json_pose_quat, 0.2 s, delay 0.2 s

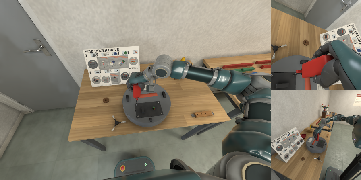R 460 -63 1024, 2 1 -100, 47 88 2, 33, tips -1 20 122, 22 64 124, 5 73 125, -13 66 122, -28 65 110. Base. Camera 124 -15 1492, 59 -8 -81, -14 -99 0
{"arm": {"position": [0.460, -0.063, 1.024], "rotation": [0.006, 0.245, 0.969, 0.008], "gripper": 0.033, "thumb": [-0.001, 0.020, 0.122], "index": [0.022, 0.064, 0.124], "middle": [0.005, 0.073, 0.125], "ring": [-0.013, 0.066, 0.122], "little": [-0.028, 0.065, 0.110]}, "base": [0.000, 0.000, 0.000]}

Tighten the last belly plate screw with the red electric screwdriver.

{"arm": {"position": [0.460, -0.064, 1.023], "rotation": [0.005, 0.204, 0.979, 0.005], "gripper": 0.020, "thumb": [0.030, 0.065, 0.106], "index": [0.020, 0.050, 0.119], "middle": [0.003, 0.057, 0.120], "ring": [-0.012, 0.058, 0.120]}}
